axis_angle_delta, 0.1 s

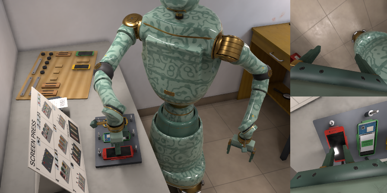R 592 -31 847, 0 0 -100, -79 -61 0, 28. L 83 406 528, 1 0 -100, 0 -100 0, 110. Base. Camera 1240 459 1744, -69 -38 -61, -48 87 0

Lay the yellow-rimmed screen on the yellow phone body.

right position: -0.3 -0.3 0.7; rotation: -0.01 0.02 1.00 1.0; gripper: 6.0
left position: 0.0 0.0 0.0
base: 0.0 0.0 0.0
